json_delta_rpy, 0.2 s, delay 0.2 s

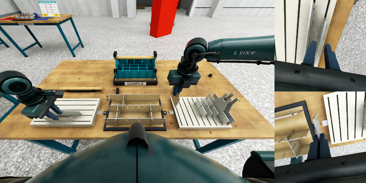R 411 -188 161, 0 -1 -100, 1 -100 1, 2. L 327 380 98, 0 0 -100, -100 0 0, 20. Base. Head 0 48. Camera 108 0 507, 67 0 -74, 0 -100 0

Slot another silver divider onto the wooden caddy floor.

{"right": {"position": {"x": 5.3, "y": 44.9, "z": 1.9}, "grip": 0.00}}
